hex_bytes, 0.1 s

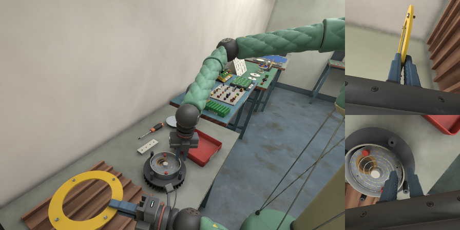R 88 552 547, 1 100 0, 100 0 8, 20. L -114 485 282, -97 1 22, 1 100 0, 7. Base. Camera 658, 5 53 84, 100 -9 0

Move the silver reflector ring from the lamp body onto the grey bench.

7F781586C800800800D20800800800800800800FFF800800800
